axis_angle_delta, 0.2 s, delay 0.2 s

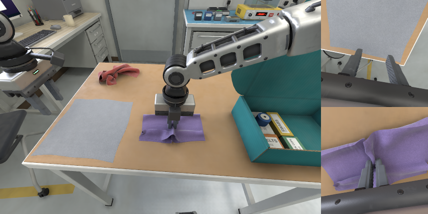R 401 -59 13, 0 -1 -100, -9 -100 1, 7. L 422 300 112, 0 0 -100, -99 12 0, 50. Base. Head -3 46. Camera 120 -4 392, 70 -4 -72, -5 -100 0

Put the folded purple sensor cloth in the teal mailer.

right position: 0.0 0.0 0.7; rotation: -0.11 0.99 0.01 0.2; gripper: 0.5
left position: 0.0 0.0 0.0
base: 0.0 0.0 0.0
